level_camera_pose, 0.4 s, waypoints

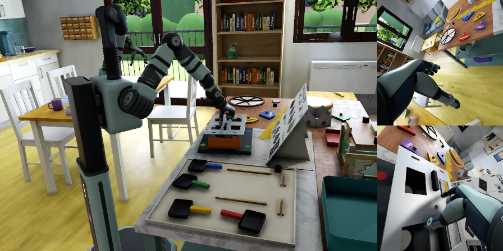R 160 563 1477, 0 100 0, 81 0 59, 48, tips 13 -2 105, 12 80 106, 5 38 53, -8 36 47. L -317 317 1913, 0 100 0, -86 0 -52, 81, tips 13 10 103, 18 -89 104, 3 -89 105, -11 -90 102. Base. Camera 1518, -2 36 93, 100 5 0
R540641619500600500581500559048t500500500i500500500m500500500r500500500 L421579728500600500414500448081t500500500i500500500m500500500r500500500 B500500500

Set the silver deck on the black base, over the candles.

R540642619499600502581500559033t502538497i503463497
